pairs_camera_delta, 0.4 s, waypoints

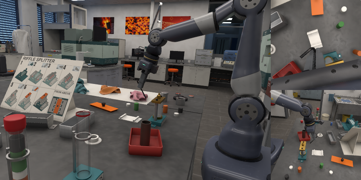R 25 -22 870, -32 89 33, 42 -18 89, 4. Base. Camera 341, 5 -97 -22

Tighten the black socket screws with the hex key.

position x=-40 y=+37 z=+31 rotation rx=-11.0 ry=+4.4 rz=-24.4 grip=-4 | base forward=+0 left=+0 turn_left=+0.0
